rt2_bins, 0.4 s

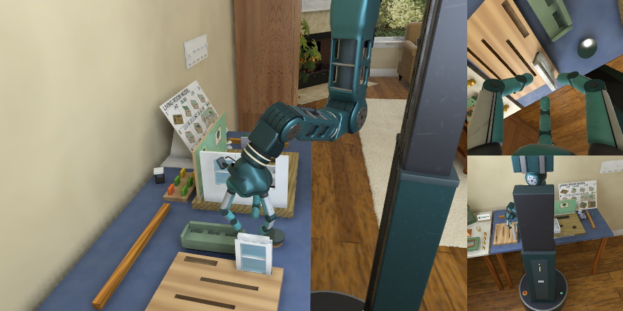R 226 252 168, -1 0 -100, -82 -58 1, 48, tips 0 -32 152, 28 16 152, -28 16 152. Base. Camera 13 805 631, 37 -82 -44, -92 -39 -5

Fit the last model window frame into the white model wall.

0 125 132 124 128 125 135 172 128 128 128 128 128 128 128 128 128 128 128 128
